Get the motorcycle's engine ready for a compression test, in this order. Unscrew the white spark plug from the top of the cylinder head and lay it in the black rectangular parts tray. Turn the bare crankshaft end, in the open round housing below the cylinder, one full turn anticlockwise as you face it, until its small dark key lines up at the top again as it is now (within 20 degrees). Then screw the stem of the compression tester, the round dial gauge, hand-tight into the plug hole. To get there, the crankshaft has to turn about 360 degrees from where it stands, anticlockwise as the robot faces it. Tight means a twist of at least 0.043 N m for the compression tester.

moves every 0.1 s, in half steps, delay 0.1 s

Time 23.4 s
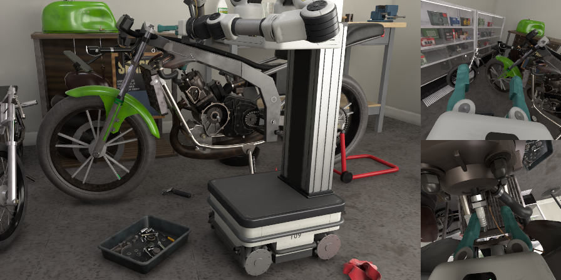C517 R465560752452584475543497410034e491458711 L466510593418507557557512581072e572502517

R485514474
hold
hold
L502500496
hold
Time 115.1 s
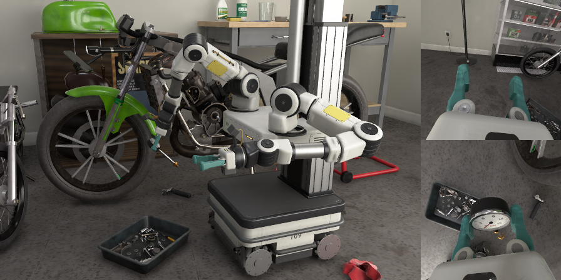C517 R439636676459591505492491599065e487525636 L493595510404507474475512596072e619586541

R502454499e500454500 L500454500e500456500
R503452501e501452502 L500452500e499454498
R501450502e501452502 L501452502e500454500
R500452500e500454500 L501452502e500456500
R500452500e500454500 L501452502e500454500
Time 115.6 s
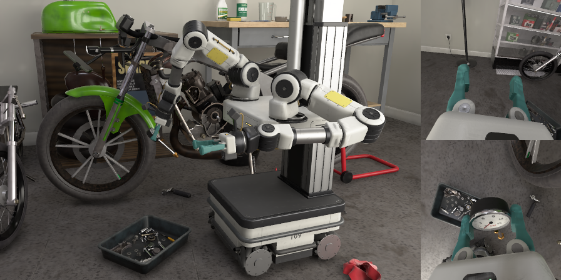C517 R439624676459591505492491599065e487514636 L493583510404507474475512596072e619575541

R500452500e500454500 L500452500e500454500
R501452502e500454500 L501452502e500454500
R501452502e500454500 L501452502e500454500
R503450501e500452500 L501452502e500454500
R500448500e501450502 L500450500e500452500
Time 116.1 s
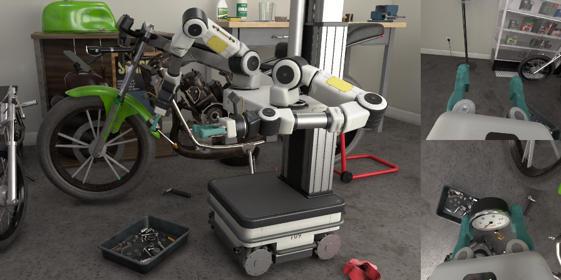C517 R439613676459591505492491599065e487503636 L493572510404507474475512596072e619564541

R500450500e500452500 L502450499e500454500
R501452502e500454500 L503452501e500454500
R503452501e500454500 L501452502e500454500
R501450502e500452500 L501452502e500454500
R500452500e500454500 L501452502e500454500
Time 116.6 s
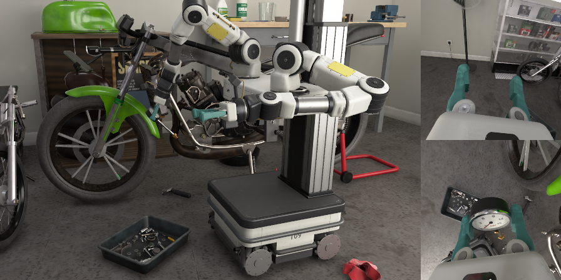C517 R439601676459591505492491599065e487489636 L493560510404507474475512596072e619550541

R500452500e500454500 L501452502e500454500
R503454501e500454500 L501454502e500456500
R501456502e497456499 L500456500e498458501
R501462502e493464497 L502462499e498462504
R500468500e495470496 L501468502e499468503
